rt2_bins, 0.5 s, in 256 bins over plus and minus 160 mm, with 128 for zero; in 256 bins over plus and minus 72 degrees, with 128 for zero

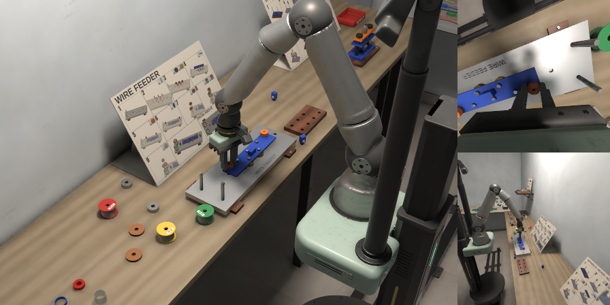R 438 54 67, 0 0 -100, 25 97 0, 25. Base. Camera -342 1155 1201, 45 -63 -63, -82 -58 0

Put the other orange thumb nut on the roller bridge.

0 128 128 127 128 128 60 255 128 128 128
